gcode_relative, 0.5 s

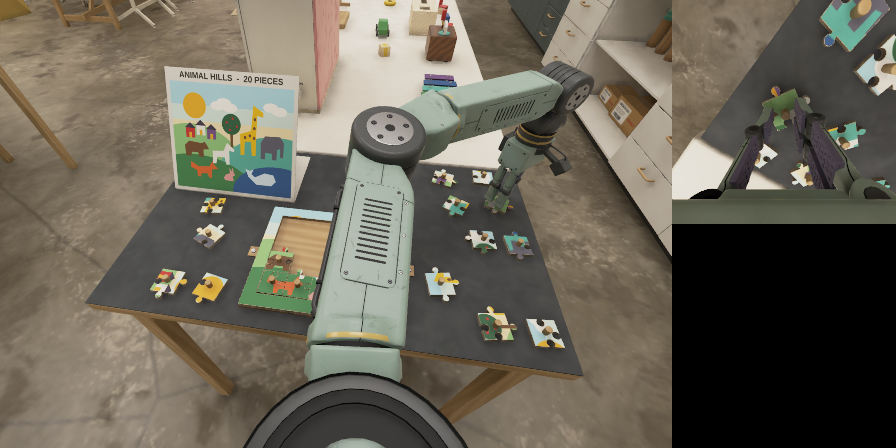R 804 -285 33, 0 0 -100, -67 74 0, 26. Base. Camera 233 12 529, 65 10 -75, 15 -99 0

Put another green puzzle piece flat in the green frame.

G91 G1 X0.3 Y0.1 Z-3.5 A0.0 B0.0 C0.0 S0.0
